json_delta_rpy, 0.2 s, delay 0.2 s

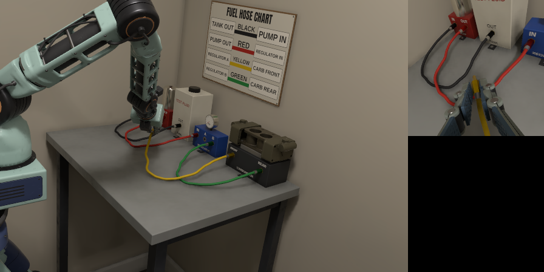R 564 178 94, 54 59 -60, 73 -69 -1, 15. Base. Camera -186 -954 580, 62 71 -34, 77 -62 12

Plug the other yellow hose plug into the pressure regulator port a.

{"arm": {"position": {"x": 23.4, "y": -13.1, "z": -2.7}, "rotation": {"roll": -0.2, "pitch": -0.1, "yaw": -8.1}, "grip": 0.00}}
